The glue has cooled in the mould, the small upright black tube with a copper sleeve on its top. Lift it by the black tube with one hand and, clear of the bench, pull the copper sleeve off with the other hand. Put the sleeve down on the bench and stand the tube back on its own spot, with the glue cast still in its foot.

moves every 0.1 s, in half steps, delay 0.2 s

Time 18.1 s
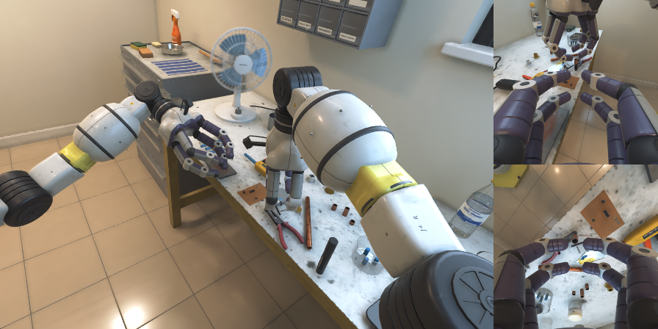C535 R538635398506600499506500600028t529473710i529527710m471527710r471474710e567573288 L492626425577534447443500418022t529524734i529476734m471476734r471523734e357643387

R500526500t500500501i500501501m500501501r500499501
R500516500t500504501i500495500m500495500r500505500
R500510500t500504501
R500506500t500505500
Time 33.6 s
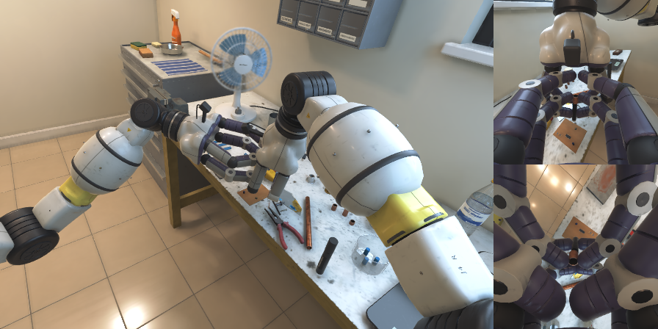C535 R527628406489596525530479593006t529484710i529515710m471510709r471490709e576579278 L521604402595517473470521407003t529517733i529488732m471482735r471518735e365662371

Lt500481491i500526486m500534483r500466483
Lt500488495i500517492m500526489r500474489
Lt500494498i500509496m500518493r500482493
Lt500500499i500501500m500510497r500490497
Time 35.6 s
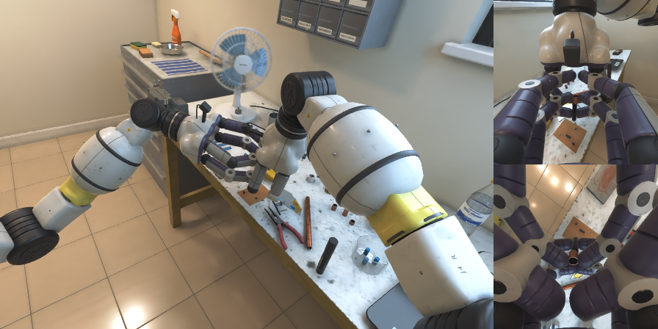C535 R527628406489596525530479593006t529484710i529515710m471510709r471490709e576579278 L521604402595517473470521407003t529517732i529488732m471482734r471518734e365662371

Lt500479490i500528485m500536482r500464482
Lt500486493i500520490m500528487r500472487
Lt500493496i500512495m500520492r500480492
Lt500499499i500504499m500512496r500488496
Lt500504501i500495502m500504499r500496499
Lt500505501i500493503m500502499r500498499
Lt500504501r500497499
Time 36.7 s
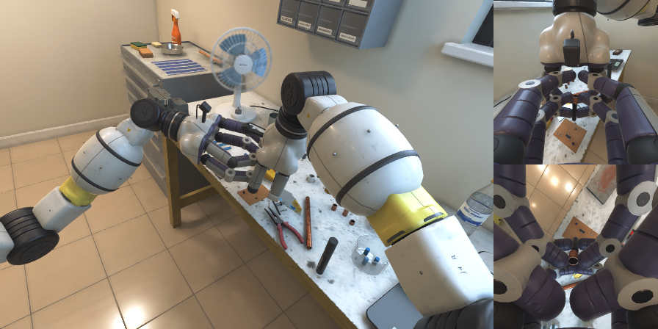C535 R527628406489596525530479593006t529484710i529515710m471510709r471490709e576579278 L521604402595517473470521407003t529516733i529488732m471482734r471518734e365662371

Lt500483492i500524488m500531485r500469485
Lt500490495i500515493m500523490r500477490
Lt500496498i500507497m500516494r500485494
Lt500502500i500499500m500508497r500493497
Lt500505501i500493502m500502499r500498499
hold
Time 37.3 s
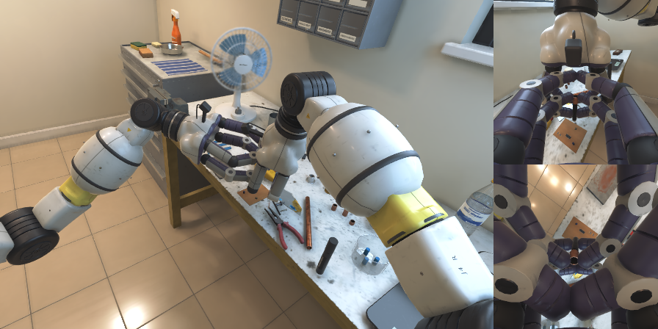C535 R527628406489596525530479593006t529484710i529515710m471510709r471490709e576579278 L521604402595517473470521407000t529512732i529491731m471483734r471517734e365662371

Li500494502r500497499
Lt500490496i500510496m500517493r500483493
Lt500479491i500525487m500532485r500469485
Lt500474488i500533482m500539480r500461480
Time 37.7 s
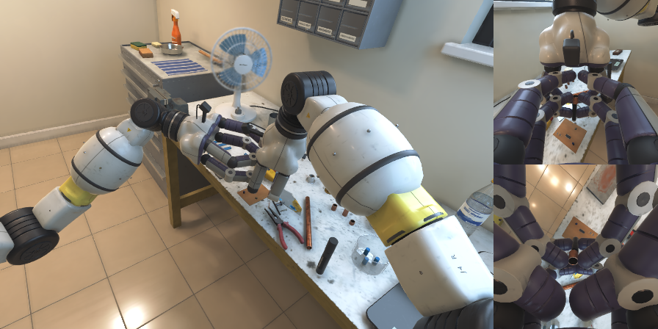C535 R527628406489596525530479593006t529484710i529515710m471510709r471490709e576579278 L521604402595517473470521407002t529516732i529488732m471482734r471518734e365662371

Lt500483492i500525488m500532485r500468485
Lt500489495i500516492m500524489r500476489
Lt500496498i500508497m500516494r500484494
Lt500501500i500500501m500508497r500492497
Lt500506502i500493503m500502500r500498500
Lm500502499
Lt500501500i500497501m500506498r500494498
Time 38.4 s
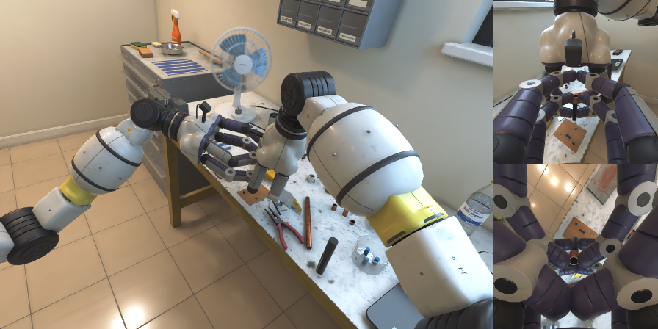C535 R527628406489596525530479593006t529484710i529515710m471510709r471490709e576579278 L521604402595517473470521407000t529512731i529491731m471483734r471518734e365662371

Lt500487495i500514493m500521491r500478491
Lt500476489i500529484m500535482r500464482
Lt500477489i500530483m500538481r500462481
Lt500485493i500521489m500530486r500471486
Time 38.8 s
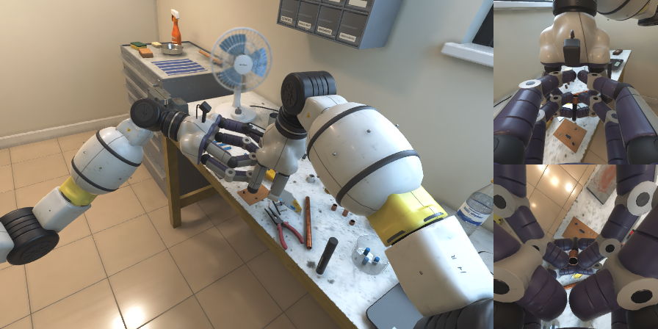C535 R527628406489596525530479593006t529484710i529515710m471510709r471490709e576579278 L521604402595517473470521407000t529513732i529490731m471483734r471518734e365662371

Lt500492495i500513493m500522490r500478490
Lt500498498i500505497m500514494r500486494
Lt500504501i500497502m500506498r500494498
Lt500506502i500492503m500502499r500498499
hold
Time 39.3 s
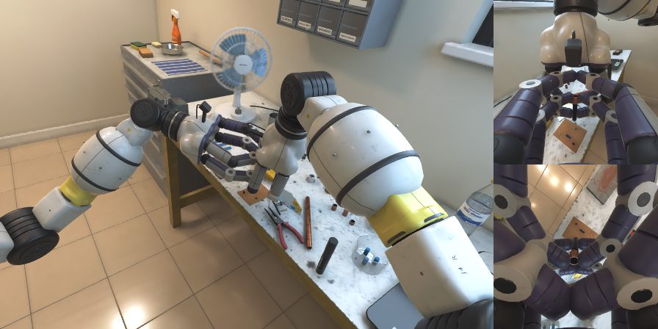C535 R527628406489596525530479593006t529484710i529515710m471510709r471490709e576579278 L521604402595517473470521407000t529512731i529491730m471483734r471517734e365662371

Lt500498499i500499500m500508497r500492497
Lt500485494i500517492m500523490r500477490
Lt500475489i500531484m500537482r500463482
Lt500478490i500529484m500537481r500463481
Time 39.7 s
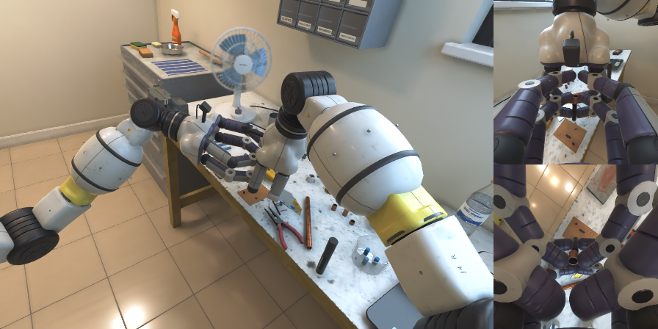C535 R527628406489596525530479593006t529484710i529515710m471510709r471490709e576579278 L521604402595517473470521407000t529515732i529489731m471482734r471518734e365662371

Lt500486493i500521489m500529486r500471486
Lt500492496i500513494m500521491r500479491
Lt500498499i500504498m500513495r500487495
Lt500504501i500496502m500505498r500495498
Lt500506501i500493503m500502499r500498499
Lt500505501i500493503
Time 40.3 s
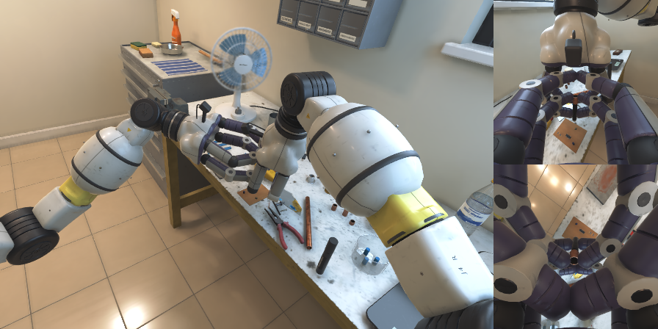C535 R527628406489596525530479593006t529484710i529515710m471510709r471490709e576579278 L521604402595517473470521407000t529512731i529491731m471483734r471517734e365662371

Lt500498499i500500501m500508497r500492497
Lt500485494i500517492m500523490r500477490
Lt500474489i500531483m500537482r500463482
Li500529483m500537481r500463481
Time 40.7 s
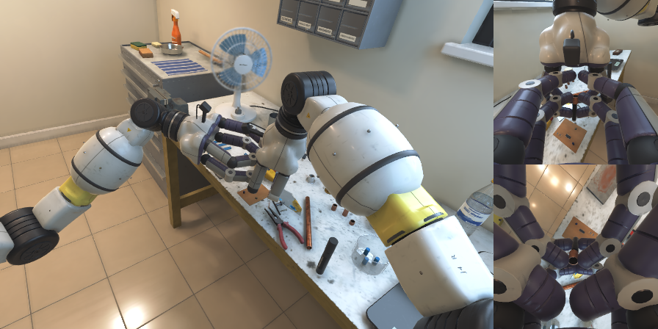C535 R527628406489596525530479593006t529484710i529515710m471510709r471490709e576579278 L521604402595517473470521407000t529515732i529489732m471482734r471518734e365662371

Lt500486494i500521489m500529487r500471487
Lt500492496i500513493m500521491r500479491
Lt500498499i500505498m500513495r500487495
Lt500504501i500496501m500505498r500495498
L499500501t500506502i500493503m500502500r500498500
R500500500 L490498505i500493502m500503499
R500500500500500497500 L475496509t500498500i500501500m500508497r500492497e489506500
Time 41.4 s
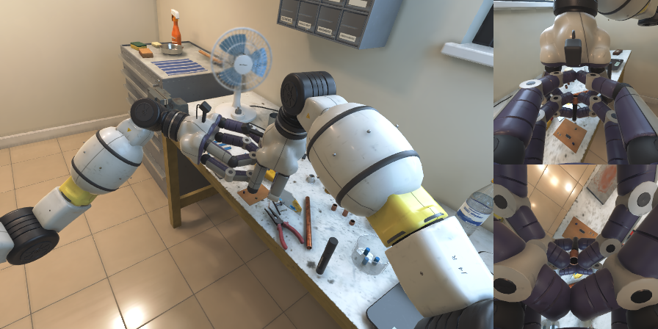C535 R527628406489596525530479593006t529484710i529515710m471510709r471490709e576579278 L521604402595517473470521407000t529512731i529490731m471482734r471517734e365662371

R501500499498498496500 L451496520499498499500t500485494i500518491m500523490r500477490e473514502
R503500497 L433500530499494499500t500475488i500534482m500537481r500463481e456522503
R506500497497496497500 L424510549497488497500m500537481r500463481e442534498
R508502497494496497500 L421518560494482495500t500486493i500521489m500529486r500471486e436544489
